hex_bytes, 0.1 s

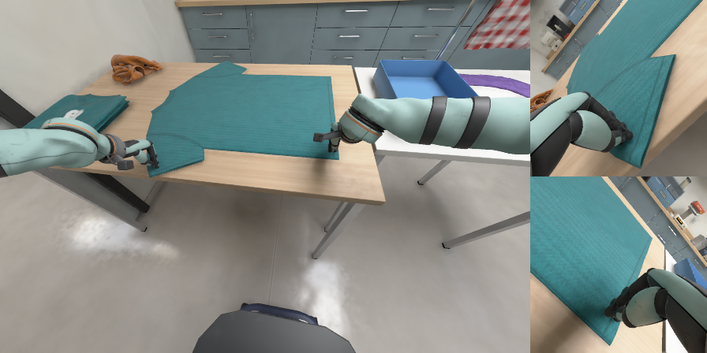R 176 386 370, 0 100 0, 16 0 99, 0, tips 10 42 102, 17 35 103, 2 40 104. L -343 389 334, 0 100 0, -16 0 -99, 0, tips 10 -41 102, 18 -36 103, 2 -40 104. Base. Head 9 36. Camera 403, -4 81 58, 100 5 0

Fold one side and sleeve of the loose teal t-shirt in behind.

7FF8037CE800800800FFF8008008008008008008008008007FC8027D0800800800FFF7FE80580C800800800800800800800800800800800
